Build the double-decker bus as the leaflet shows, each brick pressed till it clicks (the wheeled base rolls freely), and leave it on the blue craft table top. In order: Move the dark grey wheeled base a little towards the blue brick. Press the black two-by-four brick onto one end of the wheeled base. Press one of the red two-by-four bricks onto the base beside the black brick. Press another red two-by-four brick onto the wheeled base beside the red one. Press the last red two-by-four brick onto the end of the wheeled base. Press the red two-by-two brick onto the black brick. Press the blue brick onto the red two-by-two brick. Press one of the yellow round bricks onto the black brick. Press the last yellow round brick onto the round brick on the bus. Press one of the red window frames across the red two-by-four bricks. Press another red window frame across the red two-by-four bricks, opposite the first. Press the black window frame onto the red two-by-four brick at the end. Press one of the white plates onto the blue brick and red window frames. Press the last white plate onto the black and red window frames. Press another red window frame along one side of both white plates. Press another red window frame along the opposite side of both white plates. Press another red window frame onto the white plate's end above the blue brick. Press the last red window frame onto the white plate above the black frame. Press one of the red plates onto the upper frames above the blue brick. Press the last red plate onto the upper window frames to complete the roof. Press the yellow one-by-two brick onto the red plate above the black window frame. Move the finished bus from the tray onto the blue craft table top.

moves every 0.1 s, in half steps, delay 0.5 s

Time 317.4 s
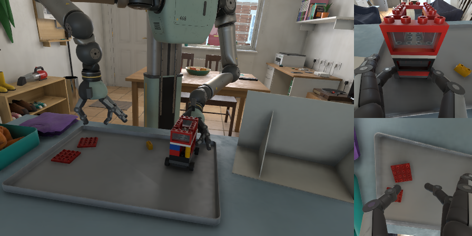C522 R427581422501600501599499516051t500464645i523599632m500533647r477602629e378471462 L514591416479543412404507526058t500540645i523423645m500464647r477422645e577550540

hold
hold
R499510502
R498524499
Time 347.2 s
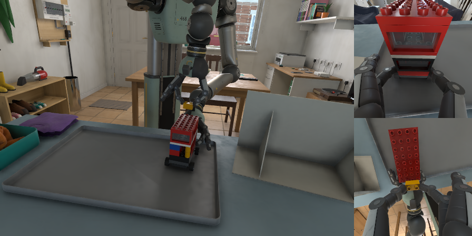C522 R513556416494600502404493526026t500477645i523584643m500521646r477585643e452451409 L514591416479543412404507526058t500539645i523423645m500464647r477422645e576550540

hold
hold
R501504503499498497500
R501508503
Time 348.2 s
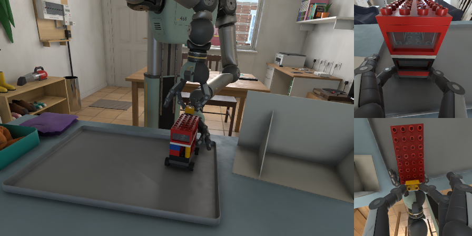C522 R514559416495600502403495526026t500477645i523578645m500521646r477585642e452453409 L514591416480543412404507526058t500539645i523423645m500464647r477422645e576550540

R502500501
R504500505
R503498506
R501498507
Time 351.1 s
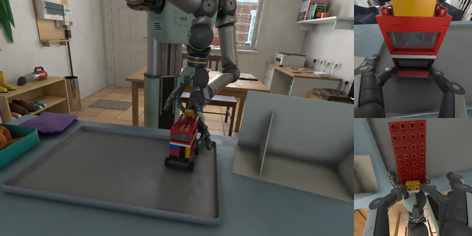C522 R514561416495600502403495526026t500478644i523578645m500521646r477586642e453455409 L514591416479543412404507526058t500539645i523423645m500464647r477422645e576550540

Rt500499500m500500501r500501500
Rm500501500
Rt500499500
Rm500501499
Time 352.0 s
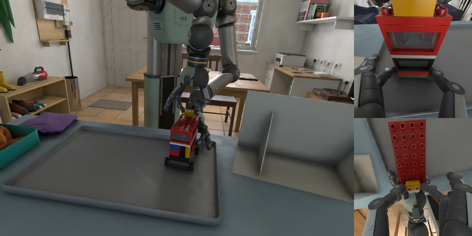C522 R514561417495600502403495526030t500476644i523578645m500524646r477586642e453455409 L514591416479543412404507526058t500539645i523423645m500464647r477422645e576550540

R499490497i500512491r500507494
R497482494r500507494
R495472484i500506495r500504496
R492464476498500499500t500498500m500502500r500504496
R488468462499500497500t500494500m500506500r500504496
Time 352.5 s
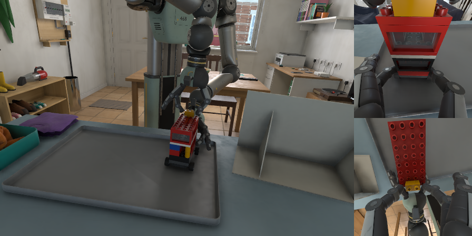C522 R514561417495600502403495526042t500469645i523593637m500529646r477596635e453455409 L514591416479543412404507526058t500539645i523423645m500464647r477422645e576550540

R484478453t500491500m500509500r500502498
R486492459501502498500t500489500m500511500
R492504473t500488500m500512500
R496506486498500499500t500487500m500512500
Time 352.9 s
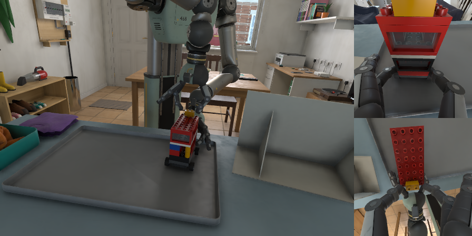C522 R513557414495600501403495526042t500469645i523601630m500529646r477599632e450452409 L514591416479543412404507526058t500539645i523423645m500464647r477422645e576550540

R499502497r500505495
R501500503
Re504494500
hold
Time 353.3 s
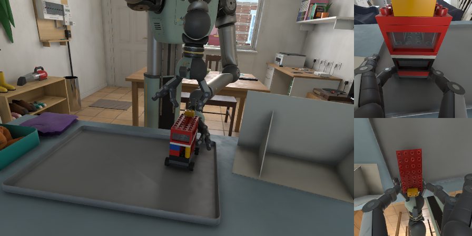C522 R510554404497600502404497526060t500461645i523602629m500538646r477598634e445452410 L514591416480543412404507526058t500539645i523423645m500464647r477422645e576550540

hold
R501512503
R499526502498500499500
R498536504
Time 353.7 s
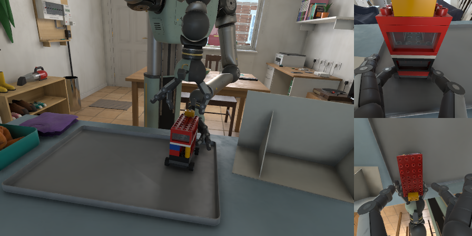C522 R510555403498600501403497526080t500451645i523602629m500548646r477598633e445452410 L514591416479543412404507526058t500539645i523423645m500464647r477422645e576550540

R500540504
R501536503
R501526503
R501516503
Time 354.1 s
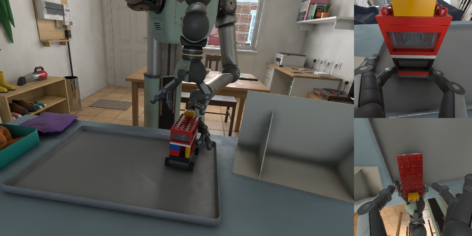C522 R510558403498600501403498526081t500450645i523602629m500548646r477598633e446453410 L514591416479543412404507526058t500539645i523423645m500464647r477422645e576550540

R500508504
R501502503
hold
hold
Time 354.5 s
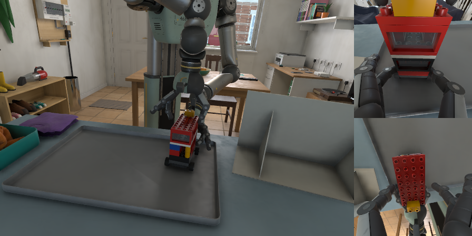C522 R510565403498600501403498526081t500450645i523602629m500548646r477598633e447457409 L514591416479543412404507526058t500539645i523423645m500464647r477422645e576550540

Rt500504500m500498500
Rt500507500m500495500
hold
Rt500503500m500495500
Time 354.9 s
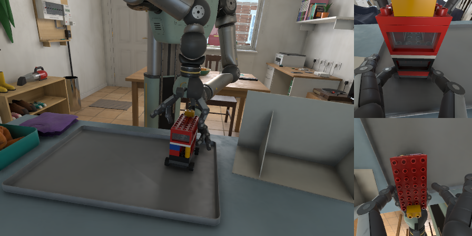C522 R510567403498600501403498526081t500450645i523602629m500548646r477598633e448458409 L514591416479543412404507526058t500539645i523423645m500464647r477422645e576550540

Rm500495500
Rt500502500m500495500
Rt500505500m500495500
Rm500495500
Rt500505500m500495500
Rt500499500m500495500
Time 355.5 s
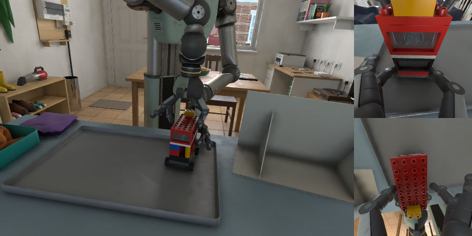C522 R510567403498600501403498526070t500456645i523602629m500543646r477598633e448458409 L514591416479543412404507526058t500539645i523423645m500464647r477422645e576550540

Rt500501500m500499500
Rt500508500i500498502m500490499r500503497
Rt500515498i500495504m500480496r500501500
Rt500520497i500494505m500473493r500497502
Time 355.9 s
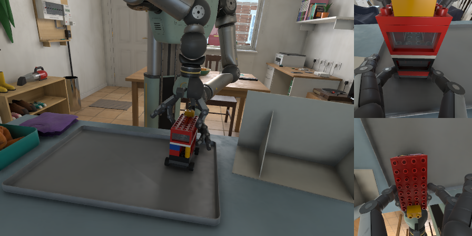C522 R510567403498600500403498526062t500458645i523602629m500538646r477598633e448458409 L514591416479543412404507526058t500539645i523423645m500464647r477422645e576550540

Ri500494505r500495504 Lt500486498m500522495
Rt500520497i500494505m500473493r500494505 Lt500495499m500508499
Rt500520496i500493505r500493505 Lt500501500m500499500
Ri500493505r500495503
Ri500493504r500497502 Lt500501500m500499500
Ri500493504r500496502
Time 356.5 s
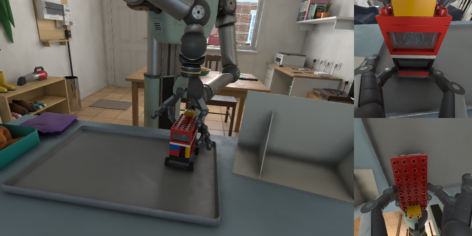C522 R510567403498600501403498526058t500460645i523598633m500535646r477596635e448458409 L514591416479543412404507526058t500539645i523423645m500464647r477422645e576550540

Ri500493504r500495503 Lt500503501m500497500
Ri500493504r500496502 Lt500511501i500492496m500491500r500492496
Ri500493503r500496502 Lt500519501i500486492m500487500r500486492
Lt500522499i500481488m500488500r500486492
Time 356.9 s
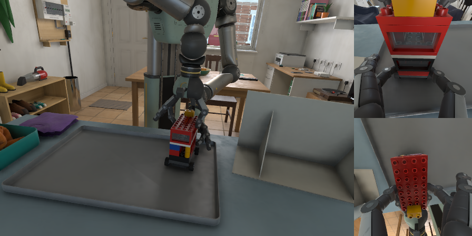C522 R510567403498600501403498526057t500460645i523590639m500535646r477589640e448458409 L514591416480543412404507526061t500541645i523423645m500462647r477422645e576550540

Ri500497501r500497501 Lt500512499i500485490r500487491
Rr500497501 Lt500504499i500489492r500488491
Lt500499499i500493494r500490492
Rr500497501 Lt500497500i500495496
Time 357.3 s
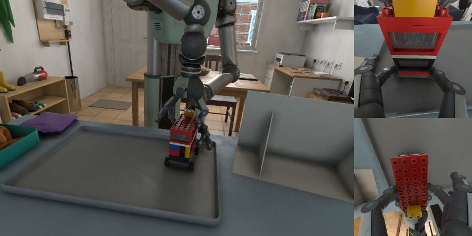C522 R510567403498600501403498526057t500460645i523582643m500535646r477584642e448458409 L514591416480543412404507526072t500546646i523419644m500457647r477419644e576550540

L500498504t500497500
L502492513t500497500
L505486525t500497500
L509476543t500497500
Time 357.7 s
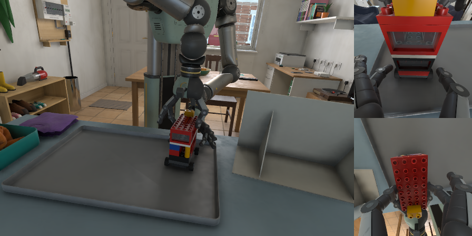C522 R510567403498600501403498526057t500460645i523578645m500535646r477580644e448458409 L514591416480543412404507526096t500561645i523402633m500448647r477402633e576550540

L513468557t500497500
R500490500 L514458564
R503484495 L515450567e537494546
R507474486 L514446564e537490542
